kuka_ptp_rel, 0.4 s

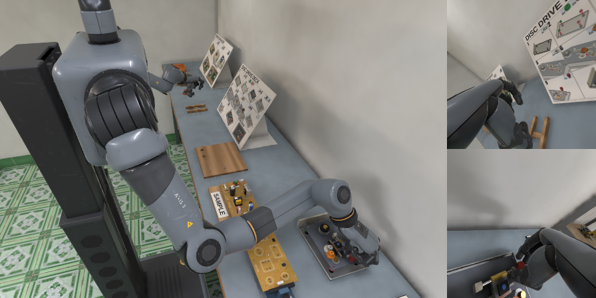R joints 14 26 -18 84 -7 -77 72, 597 -370 58, 0 -1 -100, 63 -78 1, 19, tips 17 29 123, 25 64 124, 6 65 124, -13 40 63. L joints -55 68 12 111 -12 -36 97, 360 621 149, 20 28 -94, -74 -59 -33, 20, tips 17 -21 108, 26 -71 109, 6 -44 74, -13 -40 66. Torso joints 770. Base. Camera 131 -643 714, 23 77 -60, 96 -29 0

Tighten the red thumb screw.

R: PTP_REL {A1 -3.22, A2 17.29, A3 -3.03, A4 5.64, A5 35.96, A6 23.79, A7 -45.71}
R: GRIP(20.5)
R: SET_thumb({thumb_x 0.0, thumb_y -1.2, thumb_z 0.0})
R: SET_ring({ring_x 0.1, ring_y 0.1, ring_z 1.0})
L: PTP_REL {A1 0.43, A2 0.22, A3 -0.34, A4 -0.43, A5 0.20, A6 0.13, A7 0.01}
L: GRIP(20.2)
